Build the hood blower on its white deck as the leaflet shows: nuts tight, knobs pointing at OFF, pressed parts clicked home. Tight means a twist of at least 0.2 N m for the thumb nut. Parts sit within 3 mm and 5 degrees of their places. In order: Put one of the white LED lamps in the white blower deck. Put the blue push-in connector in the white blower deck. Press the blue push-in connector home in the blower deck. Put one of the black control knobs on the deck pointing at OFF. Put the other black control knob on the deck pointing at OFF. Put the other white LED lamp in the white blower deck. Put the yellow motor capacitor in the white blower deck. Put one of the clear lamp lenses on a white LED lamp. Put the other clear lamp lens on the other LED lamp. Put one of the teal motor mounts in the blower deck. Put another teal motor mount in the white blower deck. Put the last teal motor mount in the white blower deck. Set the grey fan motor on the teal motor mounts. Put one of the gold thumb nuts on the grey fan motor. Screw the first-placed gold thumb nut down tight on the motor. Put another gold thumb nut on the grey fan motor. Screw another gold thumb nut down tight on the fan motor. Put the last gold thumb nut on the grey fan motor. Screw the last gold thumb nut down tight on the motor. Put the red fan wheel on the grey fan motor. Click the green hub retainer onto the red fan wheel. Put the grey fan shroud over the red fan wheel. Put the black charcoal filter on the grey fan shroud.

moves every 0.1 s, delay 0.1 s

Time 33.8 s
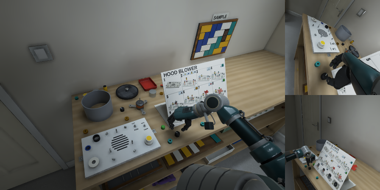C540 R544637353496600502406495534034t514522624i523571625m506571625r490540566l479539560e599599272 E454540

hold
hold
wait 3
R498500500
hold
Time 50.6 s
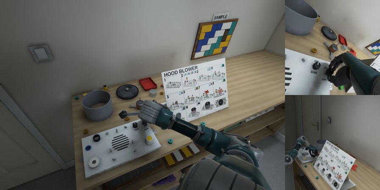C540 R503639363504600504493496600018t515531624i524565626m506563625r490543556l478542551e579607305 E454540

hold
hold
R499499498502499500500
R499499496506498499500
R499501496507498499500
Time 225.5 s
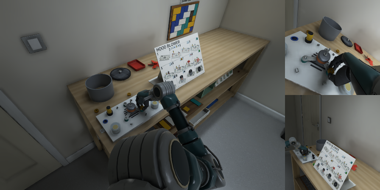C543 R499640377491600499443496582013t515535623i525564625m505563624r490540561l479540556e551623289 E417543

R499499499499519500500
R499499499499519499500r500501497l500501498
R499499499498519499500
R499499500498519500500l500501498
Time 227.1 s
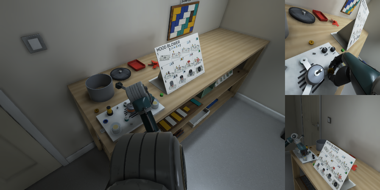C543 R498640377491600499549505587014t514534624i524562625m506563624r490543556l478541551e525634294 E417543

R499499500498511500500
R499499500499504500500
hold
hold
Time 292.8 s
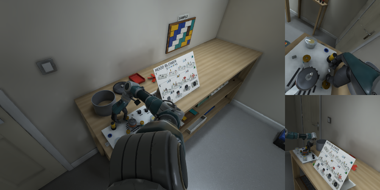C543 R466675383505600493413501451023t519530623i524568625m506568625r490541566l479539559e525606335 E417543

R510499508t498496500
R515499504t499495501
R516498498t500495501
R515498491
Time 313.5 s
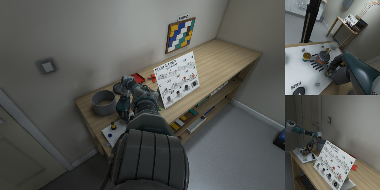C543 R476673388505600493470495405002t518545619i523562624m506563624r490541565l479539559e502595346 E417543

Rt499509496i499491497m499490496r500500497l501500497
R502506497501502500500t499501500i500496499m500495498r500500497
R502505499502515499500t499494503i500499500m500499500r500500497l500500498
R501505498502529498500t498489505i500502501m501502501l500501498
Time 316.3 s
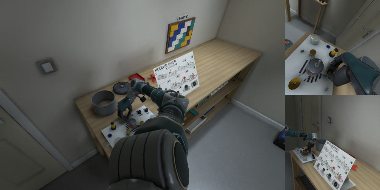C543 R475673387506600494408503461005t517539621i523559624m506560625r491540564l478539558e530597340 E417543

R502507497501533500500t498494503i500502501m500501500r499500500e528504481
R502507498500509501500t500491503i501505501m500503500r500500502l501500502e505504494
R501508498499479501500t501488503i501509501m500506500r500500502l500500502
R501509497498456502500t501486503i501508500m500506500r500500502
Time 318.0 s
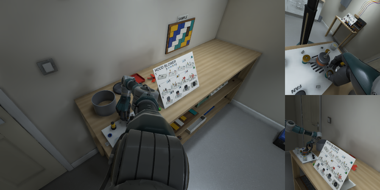C543 R476673388506600493467495406015t519537621i524567625m506568625r490540566l479539560e502595348 E417543

R501509502t497500500i499494498m500494498r500500498l500500498
R501508501t498510497i498488497m499489496r500500497l501500497
Rt500520491i498483494m499484493r500500497
Rt499512495i499489497m499487495r500500497l501501497
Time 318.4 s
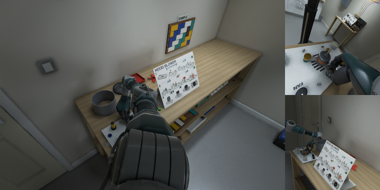C543 R476673388506600493467495406005t520543619i523561624m506566624r490541564l479539558e501594346 E417543

Rt499504499i499493498m500489497r500500497
R501504500502506500500t499497502i499496500m500493499r500500497l500500498
R501504500502514499500t499493504i500499501m500496500r500501498l500501499
R501504500502519499500t498488505i500501501m500498500r500501500
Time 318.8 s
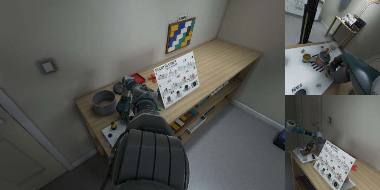C543 R476674387505600493464495407000t517550617i523557623m506562623r490540561l479540555e503595346 E417543

R501505499502520499500t499488505i500502501m500498500l500500501
R501505499502519499500r500500502l500499502
R502505499502519499500
R502505498501520498500t498491504i500499500m499496500
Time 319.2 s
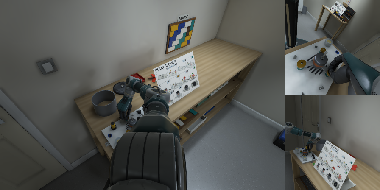C543 R476673387505600493441497420000t518547619i523559624m507563624r490541561l479540555e515596345 E417543

R502506498501520498500e524502493
R502506498502519499500e523502493
R502506498502519499500
R502506498501520499500
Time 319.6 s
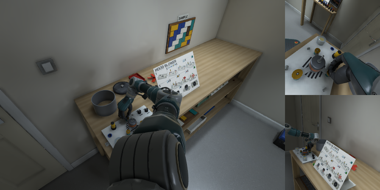C543 R476673387505600493421500439000t517546620i524558624m506562625r490541562l478540556e526596342 E417543

R502506498501520498500t499494502i500499500m500496498r500500501
R502507498501519498500
R502507498501519498500
R503507498501520498500
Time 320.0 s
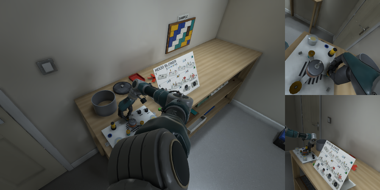C543 R476673387505600493407502463001t516543621i523556624m506562625r490541563l478540556e535597338 E417543

R503507497501520498500e518501490
R503506497501519499500e517500490
R503506497501519499500t501499501m500496499
R503507497501520498500t501498502
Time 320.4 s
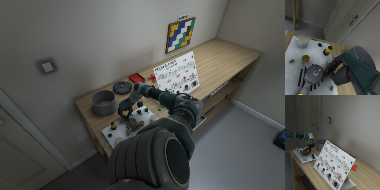C543 R476673387505600493401504490002t514542621i523556624m506562624r490541563l478540556e543596334 E417543

R502507497501519498500
R502507498501513498500t503500501i499499500m500494499
R503507497500506499500
Rt503502500i499498500m499493498r500500499
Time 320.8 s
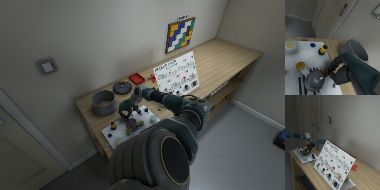C543 R475673387504600494401505515002t513542621i524557624m507562625r490541563l478540556e547595331 E417543

Rt503503499i499498499
Rt504504499i499497499m499493497l500500499
R502508498t503501500i500500499m500495498l501500500
R500507499500499499500t503492502i501505501m500500499r500500502l500500502
R500508500499485500500t503486503i501510501m500505500
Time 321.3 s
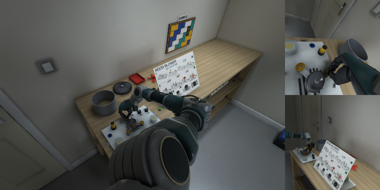C543 R475673387504600494401505516002t512542621i523556624m506562625r490541562l478540556e548595331 E417543

R501508499498466501500t502484503i501511501m500506500
R501508498498455502500t501481504i500508501r500500502l500500502
R502507497498452502500t500479504i500503500
R503508497497452502500t498478504
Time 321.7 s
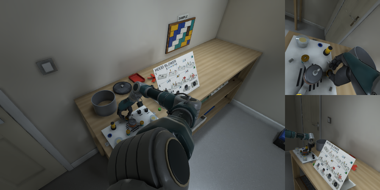C543 R475673387505600494401504485011t516540621i524566625m506566625r490541564l478540558e538597336 E417543

R504508498497453502500t497477504r500499501
R505508500498457503500t496476504
R504508500498461503500t494474504
R503508500498466502500t492472505
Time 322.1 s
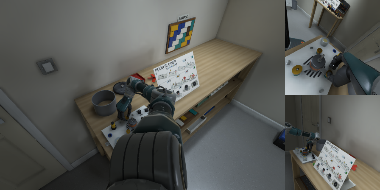C543 R475673387505600494439498421016t520536621i524568625m506567625r490540566l478540559e517595345 E417543

R502507500499479501500t491469505
R502507500500492500500t490468505
R502508500t489467504
Rt488466504
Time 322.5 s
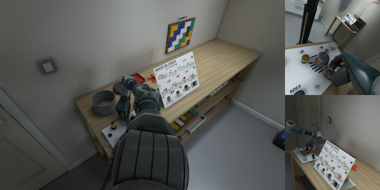C543 R476672388505600493467495406016t520537621i524568625m506567625r490540566l478540559e504595347 E417543

Rt488465503
Rt493480504i500498500m500497500
R501509501t496491503i500499500m500498500
R502509502t497498501i499497499m500496498r500501498l501500498
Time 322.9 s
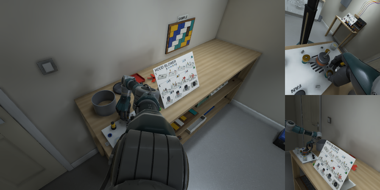C543 R476672388505600494467496406015t518536621i524567625m506566625r490540566l478540559e503594348 E417543

Rt497495502i499499500m500499499r500500497
hold
Rr500500499l500500499
R500506496500502500500
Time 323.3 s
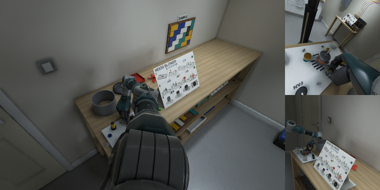C543 R476673388505600494467496406009t519542619i523566625m506566624r491540563l479540557e502594346 E417543

R500507496500509499500
R501507496501515499500
R501507495501518499500t497492504i500498500m500496500
R501507495501519499500
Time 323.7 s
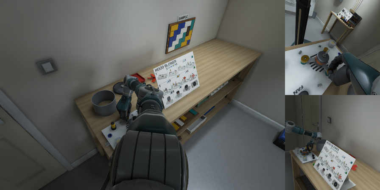C543 R476673388505600494454497412009t518541620i523566625m506566624r491540563l479540557e507595346 E417543

R501507496501520499500
R502507496501520499500t498494502i500498499m500497499e526502494
R502507496501519499500t498495502m500497499e524502494
R502507495500519499500i500498500m500497499e522503492
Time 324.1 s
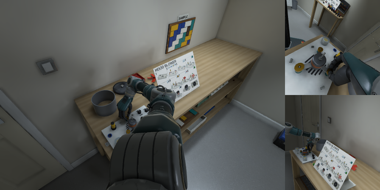C543 R476673388505600494431499428008t517540620i523563625m506564625r491540563l479540557e519595344 E417543

R502507495500520499500r499501499
R502507496501520499500
R502507496501519499500
R502507496500519499500
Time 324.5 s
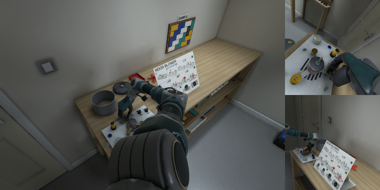C543 R476673387505600494413502450008t514539621i523562625m506562624r490541563l479540557e529594341 E417543

R502507496500520499500t502498502
R502507496500520499500t502498502m500498500
R503507495500519498500t503499502i500499500m500498500e517501490
R502508495500519498500t503500501m500497499e515500491
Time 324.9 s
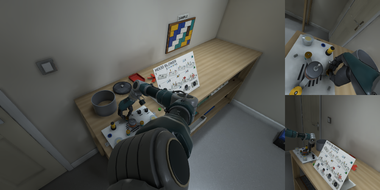C543 R476673387505600494403503476008t512538621i523562625m506562625r490541563l479540557e538595337 E417543

R502507495501519499500t504501500i500498499m500496498l500500499e515501490
R502506496501519499500t503500500i500500499m500497499e514501490
R502506496500520499500t504501500e512499493
R502506497500518499500t505502500i500499500m499496499
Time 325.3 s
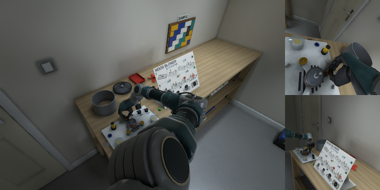C543 R476673386505600494400505503009t511538622i523560624m507563625r490541562l478540556e545594334 E417543

R502506496500511499500t505503500m500495499r500500499
Rt505504500i500498500
Rt506505499i500497499m500495498
Rt506506498m499494497l501500499
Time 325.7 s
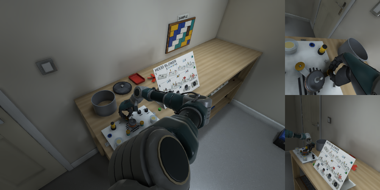C543 R476673386504600494402505516007t510538622i523560624m506562625r490541562l478540556e548592332 E417543

R501506496
R500506497t506501500i499500500m500497498r500500501l501500501
R499505498499496500500t505494502i500504501m500501500r500500502l500500502e492509500
R500506498499479500500t505490503i500507502m500505501e480519502
R500506498498461502500t505489503r500500502l500500502
R500506497497452503500t505487504i500504501r500500502
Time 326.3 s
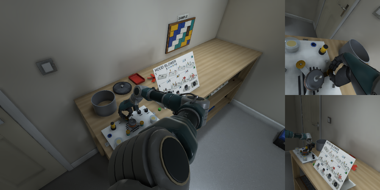C543 R475673387505600494400505504011t512537621i523563625m506563624r490541563l478540557e545595333 E417543

R501507498497451503500t504487504i500501500r500500502l500500502
R502508498497453502500t503487503
R503509498497455502500t500487503r500499501
R503508499497458502500t497486503
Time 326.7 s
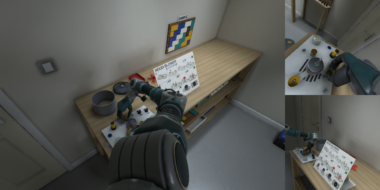C543 R475673387505600494420501440019t519532623i523567626m506566625r490541565l478540559e526596342 E417543

R503508499498462502500t495485503
R502508498498468502500t493488503i500496500m500497500l501499500
R500503497498480502500t495499500i500495500m500495500
R500496496t498505499
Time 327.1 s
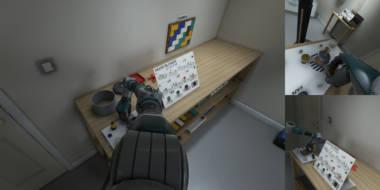C543 R476675387506600494464496407030t517521626i523566626m506566625r490540566l478539560e504595345 E417543

Rt500515497i499496499m500498499r500500499l500500499
Rt502524493i499491496m500494496r500500497l500500498
Rt503531488i498486494m500489494l501500497
R502498496500503500500t503530488i498484494m500487494r500500497l501501497
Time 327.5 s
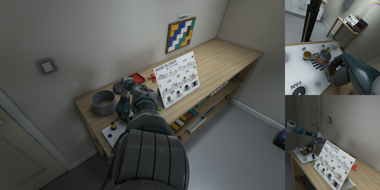C543 R476675386505600494470495405018t515530624i523564626m506563625r490540565l479539559e501595345 E417543

R502498495501516499500i498482494r500500497
R502497495502529498500r500500497l501500498e541500498
R502497495502536498500i497484494r500500497l500500498e549498495
R501498496502539498500i497487495m499489495l500500498e549498491
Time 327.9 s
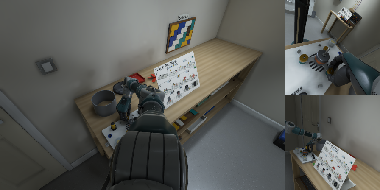C543 R476675386506600494450497414014t513532624i525562625m506561624r490540561l479540555e512595344 E417543

R499497496502542498500t509525490i497490496m499490495r500501497l500500498
R499497497502547498500t512521492i497492497m499491496l500501498
R499497498503552497500t515519494i497493498
R500497497502546498500t509511498i499496499m500495499
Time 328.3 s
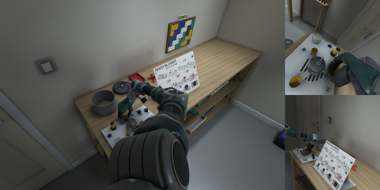C543 R476675386506600494409503458013t506533623i524560624m506562624r490540558l479540553e533594339 E417543

R500497496501526500500t501500500i501498500m500501501r500499501l500499501e520496490
R500498496500499501500t501498500i501499499m500503500l500499501
R500500496499470501500t502497500i500500499m500503500
R500501497498453502500t502498500i500501499m500503500
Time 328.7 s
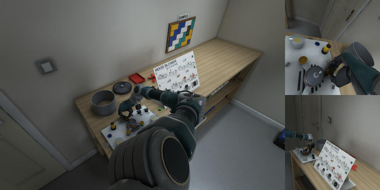C543 R475674386505600493400505494015t504532623i525562625m506562624r490540558l478540553e543593334 E417543

R499500499498451503500t502499500i500502500m500502500
R499499500498454503500
R500498499498457503500t501500500m501500500
R501498499498461502500m500498500
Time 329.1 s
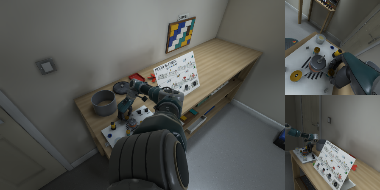C543 R476675386505600494426500433021t506528623i525563624m506566624r490539559l478540553e524595342 E417543

R502498498498464502500t509498502i499501501m501501501r500501507l501499506
R501497497499475501500i499498501m500497501
R501497497500489500500t507499501i499500501m500499501r500501506
R503498496501508498500t503511498i499496499m500496499r500500501l500501501
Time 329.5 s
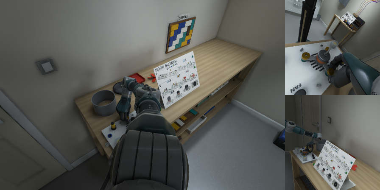C543 R476675386504600493466495406022t513527624i524564625m506565625r490540564l479539558e504594345 E417543

R502498496501525498500t502524493i498490497m500492496r500500498l500501498
R502498496502534498500t504532487i498485494m499487493r500500497
R501498496502538498500m499488494r500500497l501500497e548497493
R500498496502542498500t507530487i497485494m499487494r500500497l501501498
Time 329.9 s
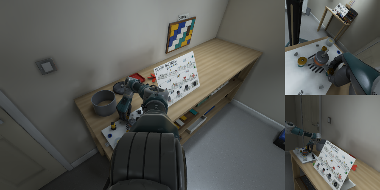C543 R476675386505600494442498418015t512532624i524562625m506562624r490540564l479539557e516595344 E417543

R499498496502545497500t510529488m500486495r500500497l501501498
R499497497503551497500t513528489r500500497l500500498
R499497498503550498500t511520493i498491497m500491496l500500499e544494481
R500497497502533499500t505506499i500498500m500498499r500500501l500500501
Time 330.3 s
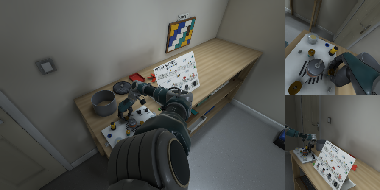C543 R476675386506600494405504470012t505533623i524559624m506561624r491540560l479540555e537593338 E417543

R500497497500509500500t503500501i501500500m500501500
R500498497499479502500t505498501i500501500m499501500
R500499498498460503500t505498501i500502500m499501500
R500499498498464503500t504498500i499502500m500502499
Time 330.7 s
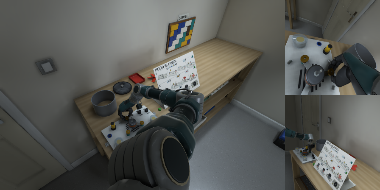C543 R476675386506600494401505485014t503532623i525561625m506563625r491540561l479540555e541592336 E417543

R500499498499477502500t503497500i500504500m500503499
R500499498500485501500t502498500i500503500
R500499498500486500500t502498500m500499500
R500499499499486500500m500499500
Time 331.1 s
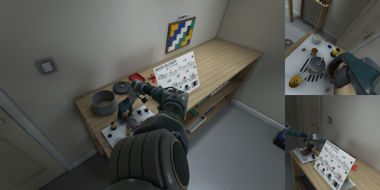C543 R476675386505600494415501447022t507528623i525564625m505566624r491540561l479540555e530594341 E417543

R500499499499486501500t500501500
R500499498499486501500t501500500r500500501
R501499498500482501500t503499501i500501500m501501501r500500502l500500502
R501499498499475501500t504499501m501502501
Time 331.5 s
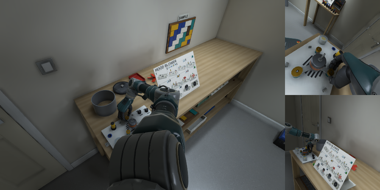C543 R476675386505600493428499430022t508528623i525565625m505565624r491540561l479540555e522594343 E417543

R501499498499468502500t504499501r500500502
R500498498499469502500t503500501i499501501r500500502l500500501
R500497497499481501500t503500501m500501501l500500501
Rt502500500i499501500r499500502
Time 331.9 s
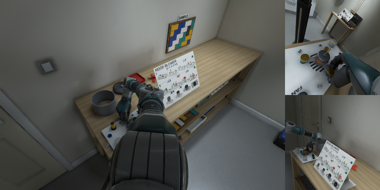C543 R476675386504600494462496407024t512527624i524566625m506566625r491540564l479540557e506594345 E417543

R502498496500500499500l500499501
Rt501500500
hold
Rl500500501
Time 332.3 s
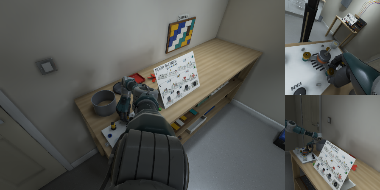C543 R476675386505600493467495406025t514527624i523567625m506567626r490540566l479539559e502594345 E417543

R501498496
Rt500501500m500499500
R502497496t500502499i500501500
R503496497t501512497i500496499m500495498r500500499l501500499
R503496498t500503500i500498500m500497500r501500500l501500500
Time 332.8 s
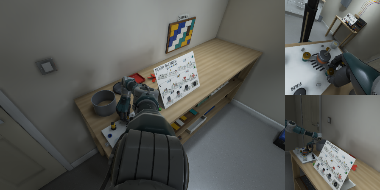C543 R476675386505600493467495406023t515528624i523567625m506566625r490540566l478539560e503594345 E417543

Rt500500501i500493501m500495500
Rt500501500i500501500m500498499
Rt502518494i499493498m500491496r499500498l500500498
R502498497t504532486i498487494m499485492r499500497
